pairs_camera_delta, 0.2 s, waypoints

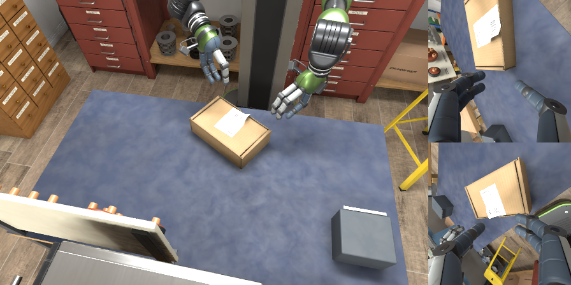R 16 -191 848, 32 83 47, -47 -30 83, 50, tips 0 -34 145, 12 34 146, -12 34 147. L 201 -84 820, -52 72 46, 68 2 73, 49, tips 0 34 145, 12 -33 147, -12 -32 146. Base. Camera 764, -4 -56 -83

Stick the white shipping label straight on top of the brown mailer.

R: position x=-6 y=-12 z=-3 rotation rx=+0.2 ry=-0.1 rz=+0.0 thumb thumb_x=+0 thumb_y=+0 thumb_z=+0 index index_x=+0 index_y=+0 index_z=+0 middle middle_x=+0 middle_y=+0 middle_z=+0 | L: position x=+26 y=-10 z=-26 rotation rx=+0.1 ry=+0.1 rz=-0.1 grip=+1 thumb thumb_x=+0 thumb_y=+0 thumb_z=+0 index index_x=+0 index_y=+0 index_z=+0 middle middle_x=+0 middle_y=-1 middle_z=+0 | base forward=+0 left=+0 turn_left=+0.0
